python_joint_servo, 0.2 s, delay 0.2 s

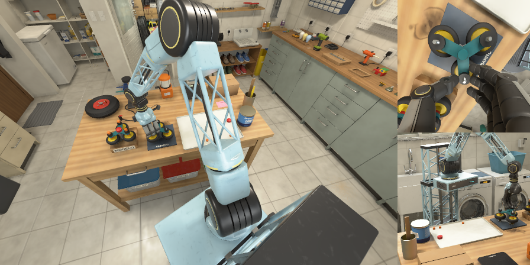R joints 15 35 26 108 -22 42 -161, 691 57 994, 0 0 -100, -100 -8 0, 23, tips 0 -22 175, 30 20 177, 0 24 178, -30 19 177. Torso joints 562. Camera 4 160 1710, 54 -37 -76, -56 -83 0
arm.servo_j([0.255, 0.616, 0.447, 1.878, -0.383, 0.734, -2.812])
arm.gripper.move(0.023)
arm.move_thumb(0.000, -0.022, 0.175)
arm.move_index(0.030, 0.020, 0.177)
arm.move_middle(0.000, 0.024, 0.178)
arm.move_ring(-0.030, 0.019, 0.177)
torso.move(0.562)

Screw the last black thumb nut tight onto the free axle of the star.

arm.servo_j([0.139, 0.589, 0.291, 1.881, -0.245, 0.707, -2.264])
arm.gripper.move(0.007)
arm.move_thumb(0.000, -0.011, 0.170)
arm.move_index(0.030, 0.015, 0.175)
arm.move_middle(0.000, 0.013, 0.175)
arm.move_ring(-0.030, 0.014, 0.175)
